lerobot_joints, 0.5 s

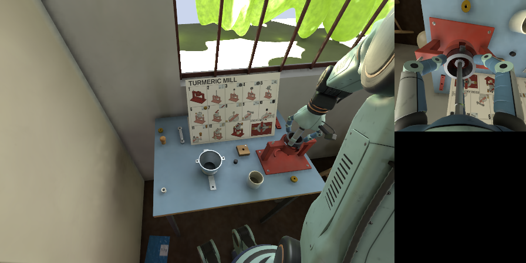R joints 46 15 110 10 48 -108, 295 -319 151, 1 0 -100, 57 82 0, 60, tips 0 -37 146, 31 18 146, -35 20 147. Torso joints 192. Base. Camera 49 183 676, 60 -22 -77, -35 -94 0
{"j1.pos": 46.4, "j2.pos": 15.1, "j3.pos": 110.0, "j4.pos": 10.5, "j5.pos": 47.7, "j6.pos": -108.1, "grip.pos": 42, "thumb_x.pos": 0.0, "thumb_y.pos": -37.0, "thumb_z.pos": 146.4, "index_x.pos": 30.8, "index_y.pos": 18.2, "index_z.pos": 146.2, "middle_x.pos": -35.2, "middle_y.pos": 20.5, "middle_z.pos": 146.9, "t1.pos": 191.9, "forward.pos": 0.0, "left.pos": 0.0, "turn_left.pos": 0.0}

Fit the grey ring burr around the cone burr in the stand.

{"j1.pos": 46.4, "j2.pos": 15.1, "j3.pos": 110.0, "j4.pos": 10.5, "j5.pos": 47.7, "j6.pos": -108.1, "grip.pos": 50, "thumb_x.pos": 0.0, "thumb_y.pos": -42.8, "thumb_z.pos": 146.5, "index_x.pos": 37.7, "index_y.pos": 22.2, "index_z.pos": 146.3, "middle_x.pos": -38.2, "middle_y.pos": 22.3, "middle_z.pos": 146.8, "t1.pos": 191.9, "forward.pos": -0.2, "left.pos": 0.0, "turn_left.pos": 0.0}
